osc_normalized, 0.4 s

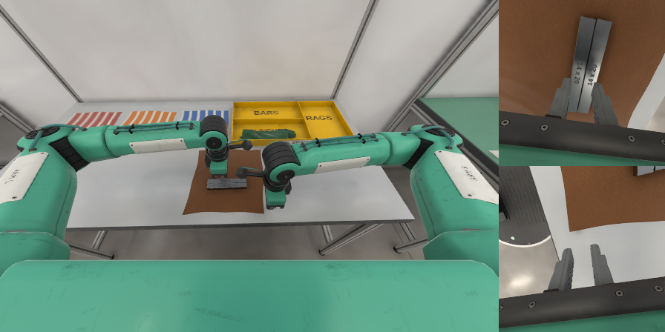R 370 -68 858, 0 1 -100, 100 2 0, 24. L 472 93 854, 0 0 -100, -100 -4 0, 28. Base. Head 0 52. Camera 131 0 1357, 61 0 -79, 0 -100 0

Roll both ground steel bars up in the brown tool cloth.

[0.000, 0.006, -0.005, 0.000, 0.000, 0.000, 0.57, -0.339, 0.304, 0.032, 0.000, 0.001, -0.013, 0.55, 0.000, 0.000, 0.000, 0.000, 0.000]
